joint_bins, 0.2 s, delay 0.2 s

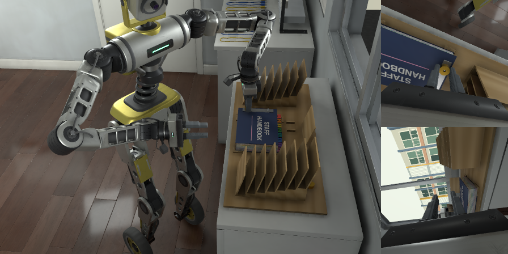R joints 66 55 -117 134 -64 -48 23, 374 -45 1020, 70 71 -1, 6 -7 -100, 30. L joints 71 66 -83 130 -103 87 -68, 326 238 949, 0 0 -100, -74 67 0, 24. Torso joints 468. Base. Camera 1175 -778 1894, -60 51 -62, 67 74 -5

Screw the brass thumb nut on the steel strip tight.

128 128 128 128 128 128 128 69 132 128 123 128 129 126 45 0 128 128 128 128
